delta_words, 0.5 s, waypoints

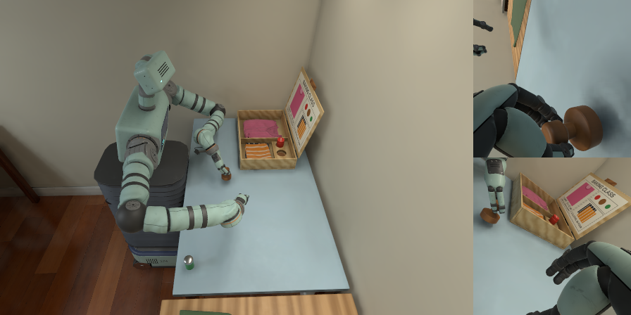R 27 889 628, 3 97 22, 48 -21 85, 48, tips 13 9 105, 18 70 105, 3 69 105. L -33 978 913, 50 85 17, -31 -1 95, 22, tips 13 -22 104, 18 -56 105, 3 -57 105. Base. Camera 1042, 1 70 72, 100 -2 0

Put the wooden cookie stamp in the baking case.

R right 0 open 1t500500500i500500500m500500500 L right 12 up 58 away 9 close 15t501488497i499509498m500504499 B500500500
